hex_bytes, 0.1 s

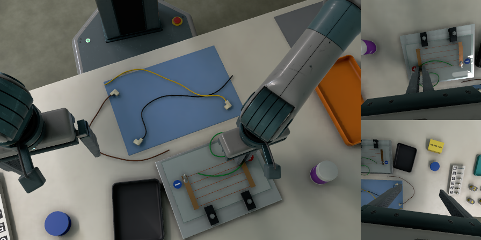R -221 674 168, 0 100 0, -97 0 -25, 128. L 149 833 214, 0 100 -2, -94 -1 -35, 9. Camera 866, 1 94 34, 100 -1 0

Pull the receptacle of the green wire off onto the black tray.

7FF7FF8008008008000007E08017FF800800800FF3
